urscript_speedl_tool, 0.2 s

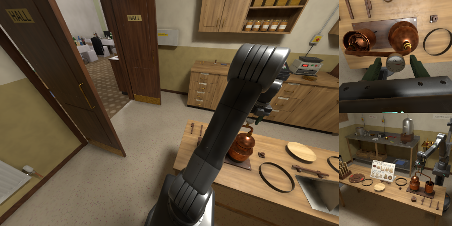R 482 472 492, 0 100 -1, 95 -1 -32, 63. Base. Camera 841, 0 64 77, 100 0 0

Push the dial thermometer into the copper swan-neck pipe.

speedl(in_tool([-0.005, -0.001, -0.149, 0.00, 0.00, 0.00]), a=5)
rq_move(110)
set_base([0.000, 0.000, 0.00])
